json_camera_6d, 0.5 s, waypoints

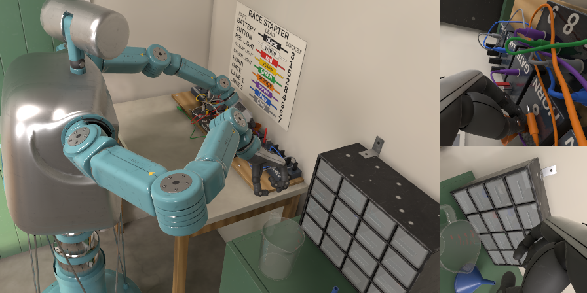R 133 123 1060, 14 98 14, 90 -18 41, 12, tips 17 28 107, 17 66 108, 7 43 74. L 121 -76 1736, 36 51 78, -61 -50 61, 0, tips 13 -45 124, 22 -50 125, 6 -44 64. Base. Camera 994, 9 -81 -58
{"right": {"position": [0.133, 0.123, 1.060], "rotation": [-0.424, -0.070, 0.903, 0.895, -0.183, 0.406], "gripper": 0.012, "thumb": [0.017, 0.028, 0.107], "index": [0.017, 0.066, 0.108], "middle": [0.007, 0.043, 0.074]}, "left": {"position": [0.121, -0.076, 1.736], "rotation": [-0.702, 0.699, -0.137, -0.614, -0.497, 0.613], "gripper": 0.000, "thumb": [0.013, -0.045, 0.124], "index": [0.022, -0.050, 0.125], "middle": [0.006, -0.044, 0.064]}, "base": [0.000, 0.000, 0.000]}

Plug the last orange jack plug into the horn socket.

{"right": {"position": [0.133, 0.123, 1.061], "rotation": [-0.424, -0.070, 0.903, 0.895, -0.183, 0.406], "gripper": 0.012, "thumb": [0.017, 0.028, 0.107], "index": [0.017, 0.067, 0.108], "middle": [0.007, 0.043, 0.074]}, "left": {"position": [0.124, -0.074, 1.738], "rotation": [-0.703, 0.706, -0.084, -0.587, -0.510, 0.628], "gripper": 0.000, "thumb": [0.017, -0.058, 0.119], "index": [0.019, -0.036, 0.119], "middle": [0.006, -0.044, 0.063]}, "base": [0.000, 0.000, 0.001]}
